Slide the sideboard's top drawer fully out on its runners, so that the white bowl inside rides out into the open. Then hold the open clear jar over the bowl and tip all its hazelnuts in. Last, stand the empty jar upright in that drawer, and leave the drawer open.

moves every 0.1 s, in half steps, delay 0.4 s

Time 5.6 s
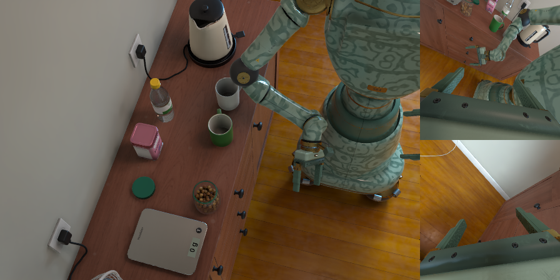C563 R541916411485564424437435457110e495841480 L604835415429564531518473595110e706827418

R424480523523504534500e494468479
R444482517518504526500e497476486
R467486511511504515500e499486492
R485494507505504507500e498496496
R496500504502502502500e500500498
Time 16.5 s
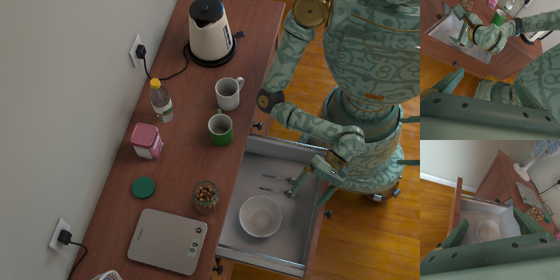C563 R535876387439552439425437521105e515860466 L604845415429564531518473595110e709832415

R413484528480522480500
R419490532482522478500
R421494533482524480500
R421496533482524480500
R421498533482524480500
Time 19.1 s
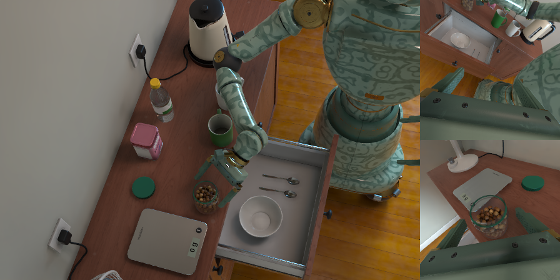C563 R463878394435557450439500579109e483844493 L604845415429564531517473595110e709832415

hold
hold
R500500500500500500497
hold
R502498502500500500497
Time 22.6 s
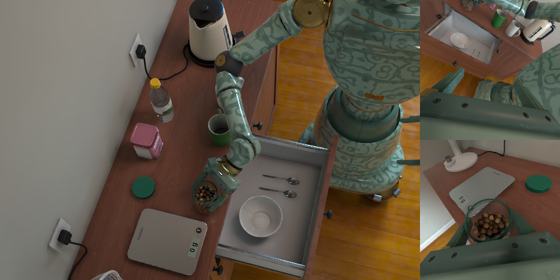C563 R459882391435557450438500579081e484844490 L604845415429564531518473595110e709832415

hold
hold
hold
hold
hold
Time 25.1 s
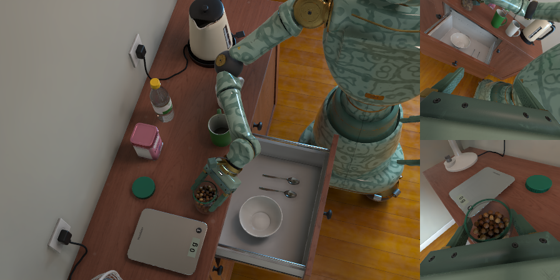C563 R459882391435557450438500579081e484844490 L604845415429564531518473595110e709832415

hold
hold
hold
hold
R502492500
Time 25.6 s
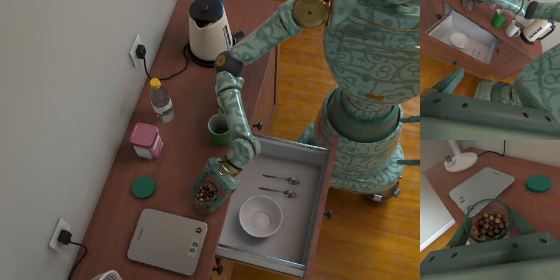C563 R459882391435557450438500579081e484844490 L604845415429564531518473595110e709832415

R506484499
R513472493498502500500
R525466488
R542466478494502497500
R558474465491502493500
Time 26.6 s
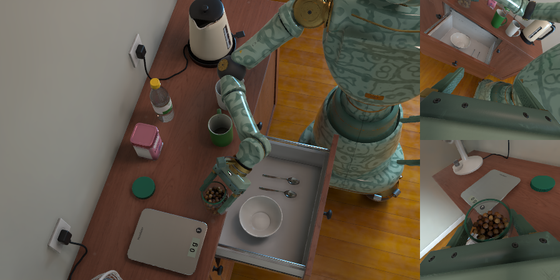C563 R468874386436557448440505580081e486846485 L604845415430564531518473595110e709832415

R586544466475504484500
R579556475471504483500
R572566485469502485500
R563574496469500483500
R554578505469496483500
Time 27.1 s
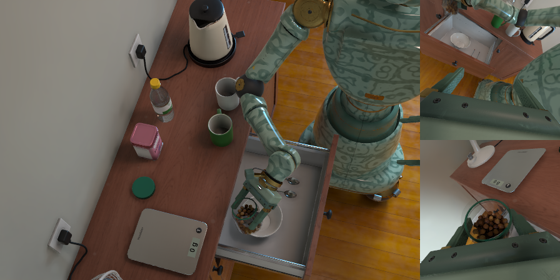C563 R492879373441555441445527579081e501855474 L604845415430564531518473595110e709832415

R541580510469492483500
R531582511471490483500e506516527
R519574510475488486500
R511562509479488488500
R505544509485490491500
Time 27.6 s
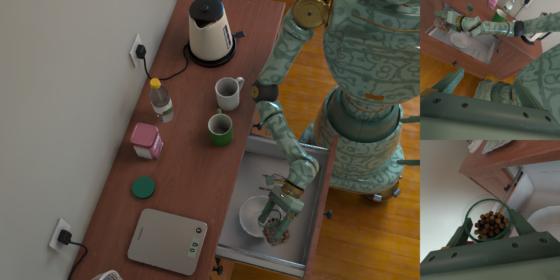C563 R510897369449546428454556569081e511864476 L604845415429564531518473595110e709832415

R503528506491494493500
R502514504
hold
hold
hold
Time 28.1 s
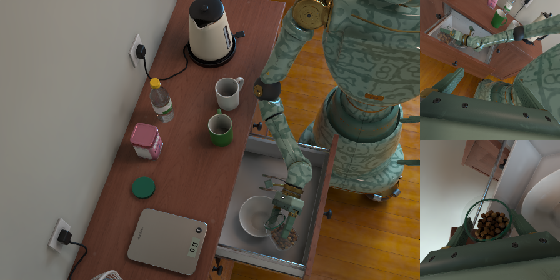C563 R516916371462535415457575550081e514868481 L604845415429564531518473595110e709832415

hold
hold
R498496502
hold
hold
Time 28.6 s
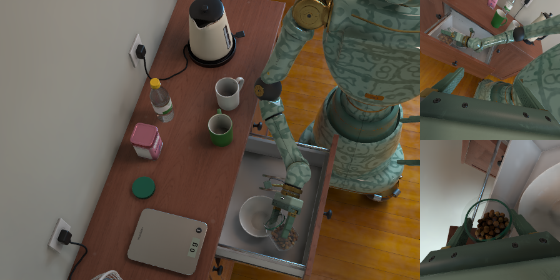C563 R516918372463535414458576549081e514868481 L604845415429564531518473595110e709832415

hold
R500498500496500496500
R500498500495502491500
R498496500491504487500
R498496500486506481500
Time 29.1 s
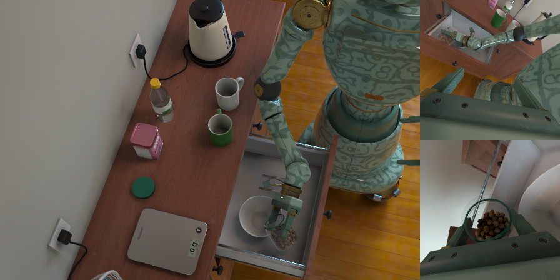C563 R516917372463535414458576549081e514868482 L604845415429564531518473595110e709832415

R496496500484510474500
R496496500483512470500
R496496500481510470500
R496496500481510470500
R496496500481510470500
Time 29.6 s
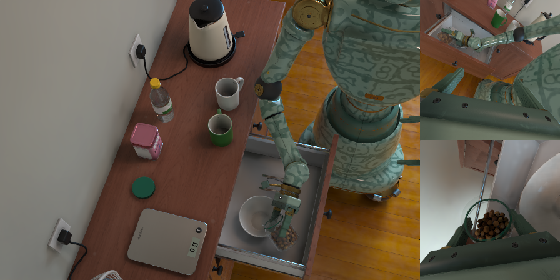C563 R515917371464532412470585544081e514868482 L604845415429564531518473595110e709832415

R494494501481512470500
R491492505481510468500
R491492505481510468500
R491492505483510470500
R491490505483510472500
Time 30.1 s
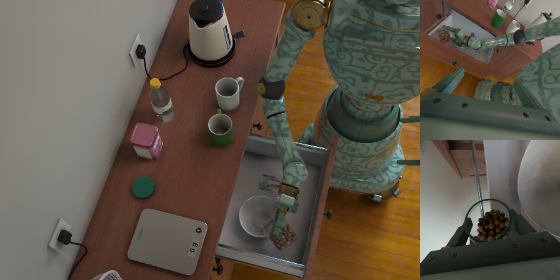C563 R514916371464528411501595530081e517870484 L604845415429564531518473595110e709832415

R491490507483508472500
R491494507484508474500
R491494505486508479500
R495494506486506481500e498498504
R493494507488504483500
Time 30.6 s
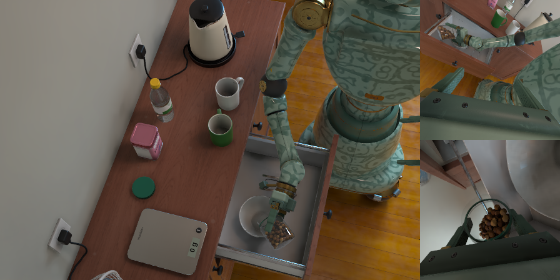C563 R511914372463525410532594513081e519872487 L604845415429564531518473595110e709832415

R491494505488504483500
R493496505488504483500
R495496506490504483500
R495494506490504483500
R493492505488504483500
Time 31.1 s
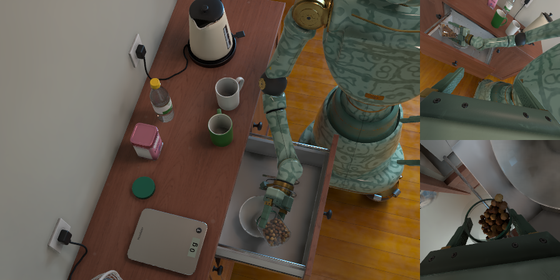C563 R509913374463521410550586499081e519872489 L604845415429564531518473595110e709832415

R493494505488504483500
R493494505488504483500
R495494508490504483500
R495494508490504483500
R495494506488504483500
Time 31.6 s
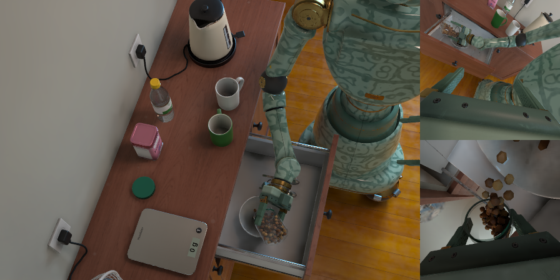C563 R507912375463518409563577490081e519873491 L604845415429564531518473595110e709832415

R493494505488502483500
R495494506488502483500
R495492508488504483500
R495494508488502483500
R495494506488502483500
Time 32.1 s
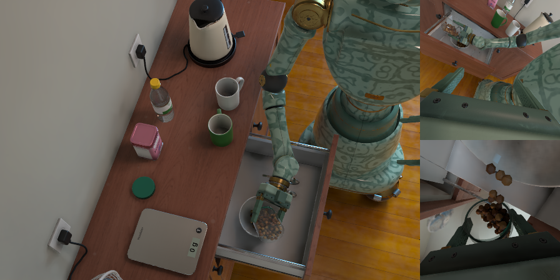C563 R506911376462515409575563480081e520873493 L604845415429564531518473595110e709832415

R495494506488502483500
R497494506488502483500
R497494506488502483500
R497492506488502483500
R495494506488500483500
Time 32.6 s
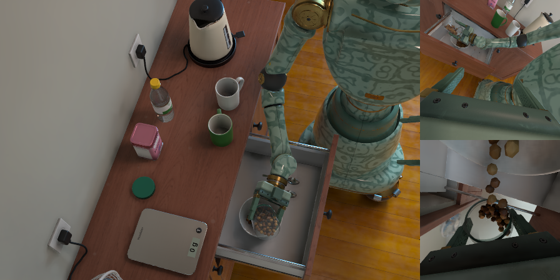C563 R504909378462511408584545471081e519873494 L604845415429564531518473595110e709832415

R495494506487500485497
R497494506489502485500
R500496504491502487500
R500496502493500491500
R500498502497500494500
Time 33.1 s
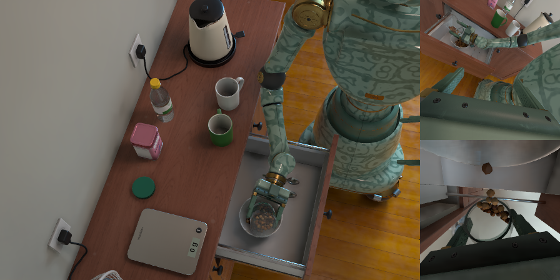C563 R503908379463507407590526466081e518873496 L604845415429564531518473595110e709832415

R500498502
hold
hold
hold
hold
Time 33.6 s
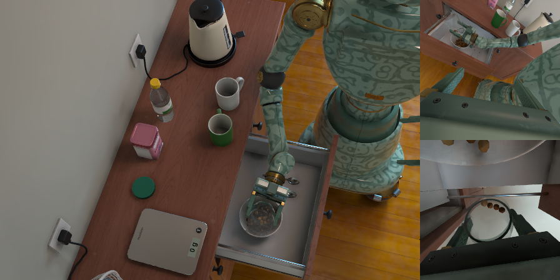C563 R503907380463505407592515464081e518873496 L604845415429564531518473595110e709832415

hold
hold
hold
hold
hold
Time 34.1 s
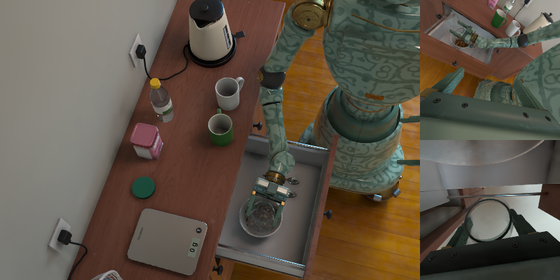C563 R503907380463505407592516464081e518873496 L604845415429564531518473595110e709832415

R500500500
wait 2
R502498502504502504500
R502498504507504511500
R499498506512506517500
R497496508520510526500
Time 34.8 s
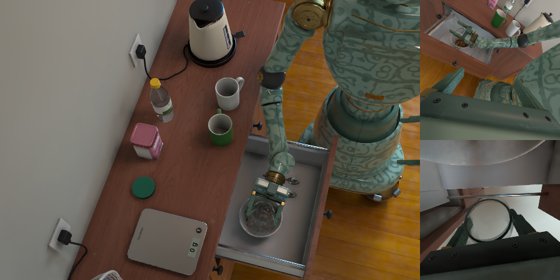C563 R503907380463505407592516464081e518873496 L604845415429564531518473595110e709832415

R497498510525512533500
R499498512529512535500
R499498514533512537500
R499500512535512535500
R497502514537512536500
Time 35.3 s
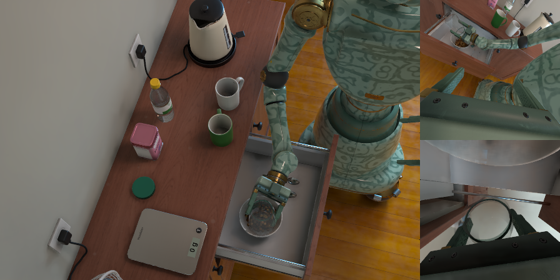C563 R502907381456509411585535461081e521874497 L604845415429564531518473595110e709832415

R499504514537512534500e513504491
R498504516537510532500
R498504516539510530500
R498504518542510528500
R500504520542508528500
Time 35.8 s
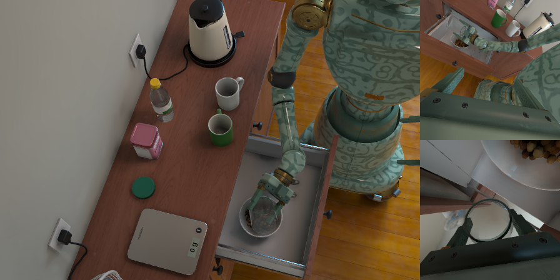C563 R501908385441518421563572471081e527876498 L604845415429564531518473595110e709832415

R502506522544508526500
R500506524544508522500
R500504526544506520500
R501504528546506520500
R503504532549506517500
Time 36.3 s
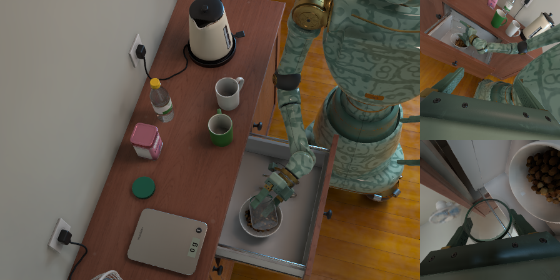C563 R501909390429528435537593499081e531877496 L604845415429564531518473595110e709832415

R503502534549506515500
R503502536547504512500
R502502538549504511500
R504500543549504509500e512500499
R504500547550504507500
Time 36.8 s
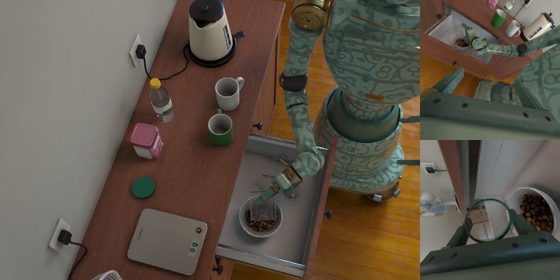C563 R501911397420537452521591535081e537878494 L604845415429564531518473595110e709832415

R503500549550502503500
R505500551550502501500
R507502555548502499500
R507504557549502495500
R507504557549502493500
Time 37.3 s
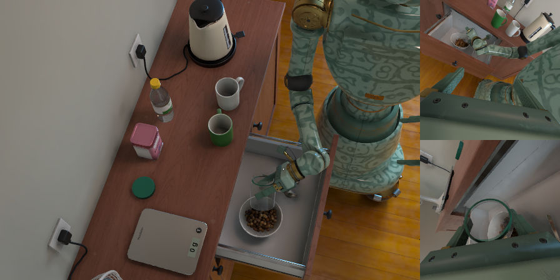C563 R502912409415546476514564576081e541878494 L604845415429564531518473595110e709832415

R507506557547502490500
R503516551539500490500
R496528542529500493500
R483542531518502496500
R474552522510502497500
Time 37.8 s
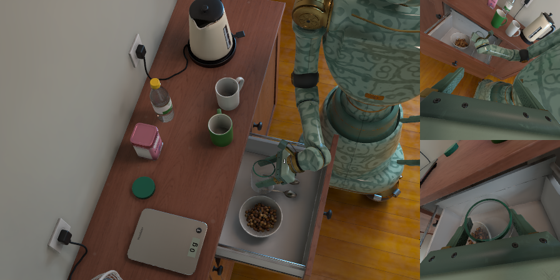C563 R503913424416555501515521597081e547879496 L604845415429564531518473595110e709832415

R466554517
R462552515
R465546513
R471538511
R477528510
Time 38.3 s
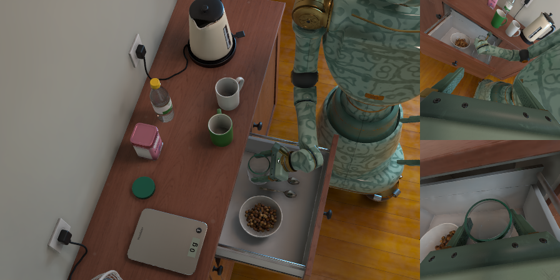C563 R499924433419557513516500599081e546879498 L604845415429564531518473595110e709832415

R483518506
R490512503
R496508502
hold
hold
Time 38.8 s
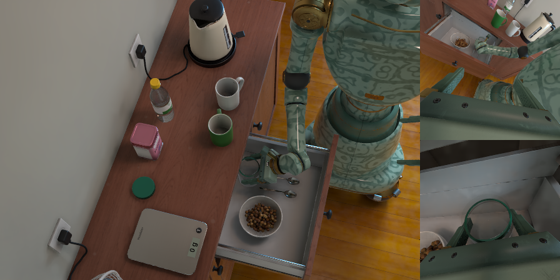C563 R491935436419557513516500599081e539879497 L604845415429564531518473595110e709832415

R500498500
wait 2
R500504500
R500508502
R500510502
R500510500
R500498500
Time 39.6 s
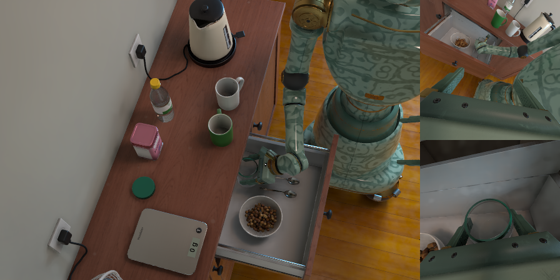C563 R490936436419558513516500599081e538879497 L604845415429564531518473595110e709832415

hold
R500500500
hold
hold
hold
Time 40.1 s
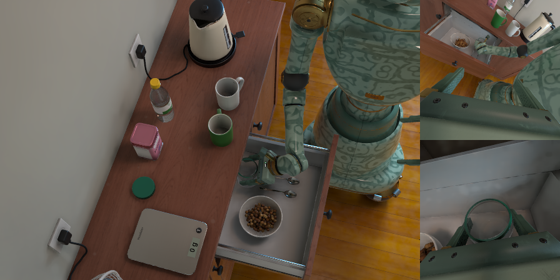C563 R490938436419558513516500599081e538878496 L604845415429564531518473595110e709832415

R500500500500500500522
hold
hold
R500498500
hold
R504492500
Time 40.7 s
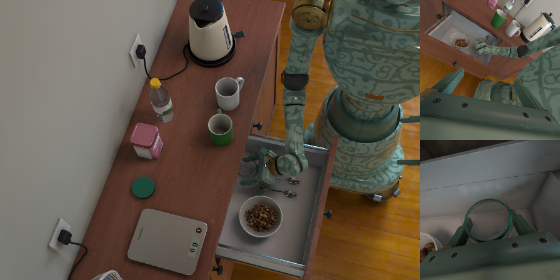C563 R490938436419558513516500599092e538878496 L604845415429564531518473595110e709832415

R510482499
R518464498
R525448494
R531438495
R537430491
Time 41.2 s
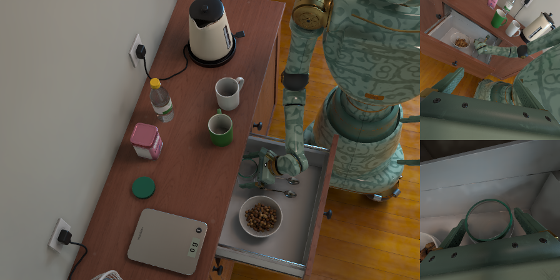C563 R490937436419558513516500599103e538878497 L604845415429564531518473595110e709832415

R545424490
R549418489
R549416487500500502500
R549418487e527498487
R539434490e509498487
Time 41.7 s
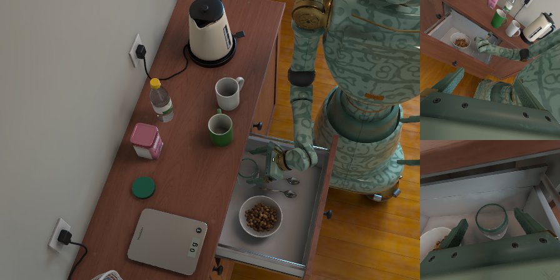C563 R497923435420558513516500599103e545879500 L604845415429564531518473595110e709832415

R525456492e501498488
R512476497e501498492
hold
hold
R500500500
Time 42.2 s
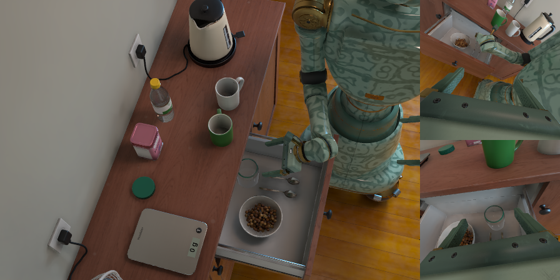C563 R510902432419558512515501599103e554879498 L604845415429564531518473595110e709832415

hold
hold
hold
hold
hold
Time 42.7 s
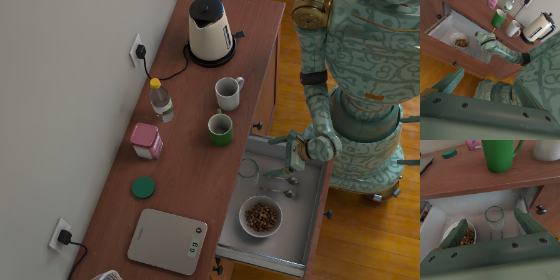C563 R512899432419557513516500599103e554879497 L604845415429564531518473595110e709832415

hold
hold
hold
hold
hold
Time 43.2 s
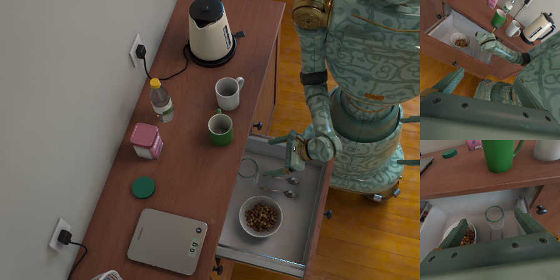C563 R512899432419557513516500599103e554879497 L604845415429564531518473595110e709832415

done
